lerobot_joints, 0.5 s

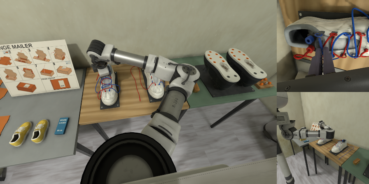R joints 46 86 -84 114 -108 84 143, 761 109 130, 35 10 -93, -90 -23 -37, 4. Torso joints 616. Base. Head -9 54. Camera 243 -12 618, 59 -10 -80, -16 -99 0
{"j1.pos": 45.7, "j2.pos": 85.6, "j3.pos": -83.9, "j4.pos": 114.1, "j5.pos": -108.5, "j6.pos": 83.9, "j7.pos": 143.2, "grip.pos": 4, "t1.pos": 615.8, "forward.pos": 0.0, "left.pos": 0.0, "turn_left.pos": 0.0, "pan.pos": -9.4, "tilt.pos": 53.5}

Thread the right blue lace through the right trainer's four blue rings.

{"j1.pos": 46.1, "j2.pos": 86.2, "j3.pos": -84.6, "j4.pos": 113.5, "j5.pos": -109.9, "j6.pos": 85.4, "j7.pos": 146.9, "grip.pos": 0, "t1.pos": 615.9, "forward.pos": 0.0, "left.pos": 0.0, "turn_left.pos": 0.0, "pan.pos": -9.4, "tilt.pos": 53.5}
